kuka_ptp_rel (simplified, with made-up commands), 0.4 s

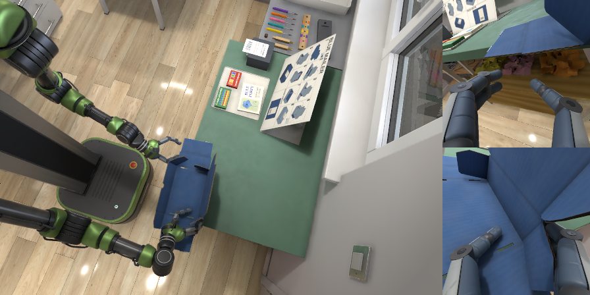R joints 3 24 67 53 -104 -7, 653 -62 788, 48 74 -47, 87 -34 35, 48, tips 0 -33 146, 12 32 147, -12 33 147. L joints -12 -27 108 18 -24 66, 474 201 724, 85 37 -37, 23 -90 -38, 46, tips 0 32 145, 12 -31 147, -12 -31 147. Torso joints 534. Base. Camera 738 -102 1995, -5 28 -96, 95 29 3

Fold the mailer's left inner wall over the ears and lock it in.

R: GRIP(72.8)
L: PTP_REL {A1 1.78, A2 3.65, A3 -2.36, A4 2.36, A5 -1.81, A6 -2.90}
L: GRIP(46.4)
